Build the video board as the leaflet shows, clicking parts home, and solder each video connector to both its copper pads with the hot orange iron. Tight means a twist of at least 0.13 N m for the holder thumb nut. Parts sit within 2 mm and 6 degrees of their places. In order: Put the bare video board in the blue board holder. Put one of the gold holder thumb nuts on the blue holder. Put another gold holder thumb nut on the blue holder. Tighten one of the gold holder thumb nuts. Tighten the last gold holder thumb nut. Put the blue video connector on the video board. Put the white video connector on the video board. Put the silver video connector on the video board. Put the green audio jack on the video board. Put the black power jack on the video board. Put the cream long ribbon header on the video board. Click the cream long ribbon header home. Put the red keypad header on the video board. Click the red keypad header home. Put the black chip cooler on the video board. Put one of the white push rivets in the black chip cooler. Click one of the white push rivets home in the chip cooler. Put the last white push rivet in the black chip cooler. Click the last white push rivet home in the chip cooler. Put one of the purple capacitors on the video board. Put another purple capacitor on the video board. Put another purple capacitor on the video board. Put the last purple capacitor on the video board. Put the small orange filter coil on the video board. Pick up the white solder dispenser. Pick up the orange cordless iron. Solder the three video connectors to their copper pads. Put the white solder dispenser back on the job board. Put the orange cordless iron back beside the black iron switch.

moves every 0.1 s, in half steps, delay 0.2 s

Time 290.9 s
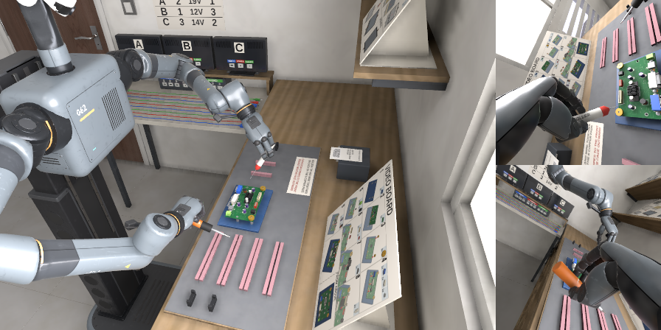C538 R450677418508593535539464585016t516531623i525563625m506562624r486543557e379597335 L504670487529595507454508588012t517468623i525440625m506440624r486457556e425626575

R517516400467490486500 L547504591487436506500
R517514400467490484500 L544504588487436506500
R514514408467490484500 L535506579487438506500
R511516417469492485500 L523508573487436504500
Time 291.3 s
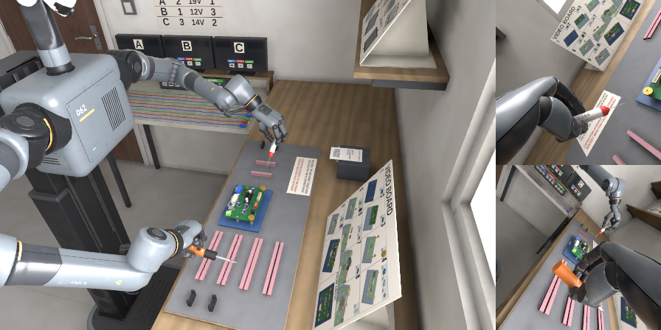C538 R453680398516597516531480593016t516531623i525563625m506562624r486543557e375590335 L513670505522597508422512561012t517468623i525440625m506440624r486457556e417630577

R509522437476494490500 L514510567482438501500
R506530454484496493500t503520493m500492497 L507514562477440496500
R503540473 L500516555476440492500
R501544486 L493518550476442490500
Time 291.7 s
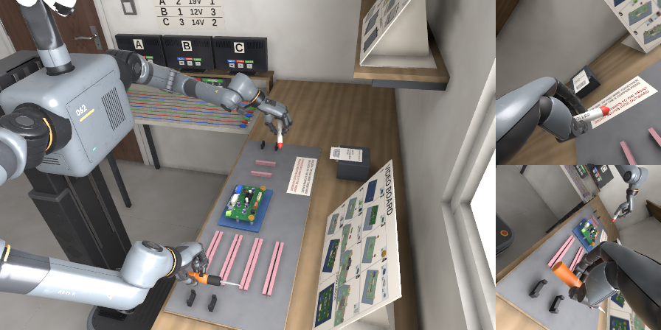C538 R456684380527596496524498597016t516531623i525563625m506562624r486543557e373588335 L518671521515599505403514518012t517468623i525440625m506440624r486457556e413638574

R501542494 L488520547474442490500
R500534498 L483520544474440490500
R500518500 L481520540474440490500
L480522538474442490500e468544455
